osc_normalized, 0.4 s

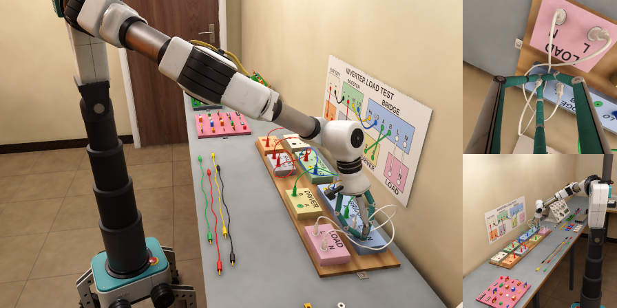R 536 -701 55, 17 -24 -96, 45 88 -14, 5, tips 0 -8 197, 7 5 196, -8 5 198. Base. Camera -107 -1194 703, 40 79 -47, 89 -46 -2

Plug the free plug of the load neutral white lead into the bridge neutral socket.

[0.002, -0.004, 0.067, 0.000, 0.000, 0.000, 0.99, 0.000, -0.163, 0.068, 0.169, 0.098, 0.097, -0.175, 0.104, 0.105, 0.000, 0.000, 0.000]
